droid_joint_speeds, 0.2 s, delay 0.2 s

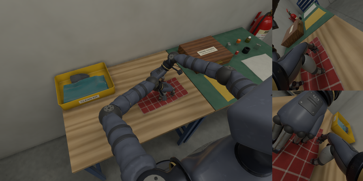R joints 67 22 -78 48 112 -67 -80, 622 -113 42, 0 4 -100, -4 100 4, 72, tips 15 4 124, 24 90 126, 6 90 125, -10 41 66, -21 39 60. L joints 71 8 -96 72 95 -41 -33, 510 -124 41, 0 -4 -100, -4 100 -4, 72, tips 15 -3 125, 24 -90 125, 7 -90 125, -10 -40 66, -21 -39 60. Torso joints 740. Base. Camera 79 267 875, 54 -23 -81, -41 -91 -1

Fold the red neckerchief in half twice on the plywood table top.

[-0.07, -0.11, 0.03, -0.23, 0.00, 0.00, -0.16, 0.25, 0.000, 0.000, 0.000, 0.000, 0.000, 0.000, 0.000, 0.000, 0.000, 0.000, 0.000, 0.000, 0.000, 0.000, 0.000, -0.11, -0.05, 0.02, -0.14, 0.01, 0.02, -0.13, 0.25, 0.000, 0.000, 0.000, 0.000, 0.000, 0.000, 0.000, 0.000, 0.000, 0.000, 0.000, 0.000, 0.000, 0.000, 0.000, 0.000, 0.000, 0.000, 0.00]
